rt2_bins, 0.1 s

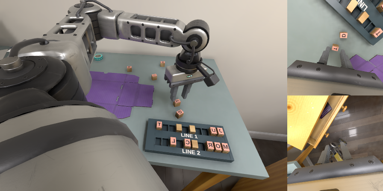R 270 -370 113, 0 0 -100, -68 -74 0, 34. L 377 257 49, 0 0 -100, -95 32 0, 34. Base. Head 54 46. Camera 87 65 385, 41 57 -72, 81 -58 0

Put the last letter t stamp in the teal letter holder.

0 128 128 128 128 128 128 177 128 128 126 128 128 129 177 128 128 128 128 128
